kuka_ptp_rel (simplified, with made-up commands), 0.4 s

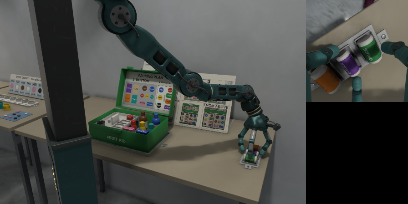R joints 9 40 41 -26 -57 -158, 577 -147 835, -25 -17 -95, -88 46 15, 77, tips 0 -42 152, 46 27 153, -39 23 152. Torso joints 745. Base. Camera -217 -803 1391, 43 84 -33, 88 -47 -3

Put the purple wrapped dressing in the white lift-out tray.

PTP_REL {A1 0.02, A2 0.03, A3 -0.07, A4 0.01, A5 0.04, A6 -0.01}
GRIP(69.8)
SET_thumb({thumb_x 0.0, thumb_y 2.9, thumb_z 0.0})
SET_middle({middle_x 3.7, middle_y -2.4, middle_z 0.9})
